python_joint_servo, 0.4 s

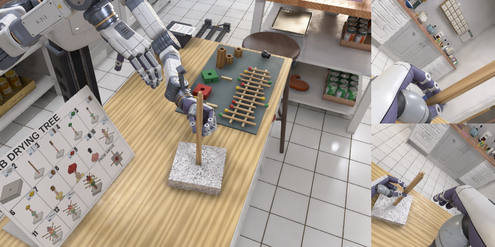R joints 103 33 -66 67 78 -87 15, 677 -205 388, 0 0 -100, 95 31 0, 96, tips 15 -12 123, 21 106 124, 4 106 125, -13 107 122, -28 104 102. L joints 55 -2 -50 55 -34 -22 163, 802 -101 190, 55 -83 2, -83 -55 2, 9, tips 15 -35 124, 24 -59 125, 7 -60 125, -10 -43 56, -22 -42 51. Torso joints 694. Base. Camera 1229 -622 882, -48 52 -70, 73 68 1
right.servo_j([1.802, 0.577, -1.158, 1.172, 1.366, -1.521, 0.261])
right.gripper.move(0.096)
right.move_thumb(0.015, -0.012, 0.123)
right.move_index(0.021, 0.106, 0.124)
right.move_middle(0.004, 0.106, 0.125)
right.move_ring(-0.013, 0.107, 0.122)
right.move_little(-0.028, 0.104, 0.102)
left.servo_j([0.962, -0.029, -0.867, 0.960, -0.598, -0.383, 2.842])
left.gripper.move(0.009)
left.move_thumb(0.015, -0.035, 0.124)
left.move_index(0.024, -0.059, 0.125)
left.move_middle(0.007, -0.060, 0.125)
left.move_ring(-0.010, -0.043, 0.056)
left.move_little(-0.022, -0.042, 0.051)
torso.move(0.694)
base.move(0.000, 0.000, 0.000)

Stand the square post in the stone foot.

right.servo_j([1.803, 0.577, -1.158, 1.171, 1.366, -1.522, 0.260])
left.servo_j([0.969, -0.025, -0.879, 0.960, -0.594, -0.387, 2.850])
left.gripper.move(0.000)
left.move_thumb(0.019, -0.064, 0.111)
left.move_index(0.020, -0.043, 0.119)
left.move_middle(0.005, -0.046, 0.118)
left.move_little(-0.022, -0.041, 0.051)
